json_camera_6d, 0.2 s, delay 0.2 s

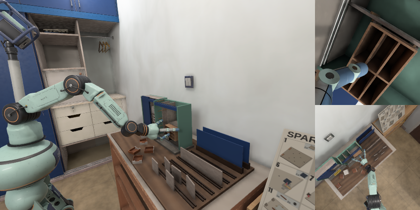R 66 173 881, 86 18 48, 24 -97 -6, 129, tips 0 -8 147, 91 51 134, -91 51 134. Base. Camera 476, -8 -97 -21
{"arm": {"position": [0.066, 0.173, 0.881], "rotation": [-0.454, -0.168, 0.875, 0.240, -0.969, -0.061], "gripper": 0.129, "thumb": [0.000, -0.008, 0.147], "index": [0.091, 0.051, 0.134], "middle": [-0.091, 0.051, 0.134]}, "base": [0.000, 0.000, 0.000]}

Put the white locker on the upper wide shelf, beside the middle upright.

{"arm": {"position": [0.069, 0.173, 0.882], "rotation": [-0.454, -0.168, 0.875, 0.240, -0.969, -0.061], "gripper": 0.128, "thumb": [0.000, -0.007, 0.146], "index": [0.091, 0.052, 0.133], "middle": [-0.091, 0.051, 0.133]}, "base": [0.000, 0.000, 0.000]}
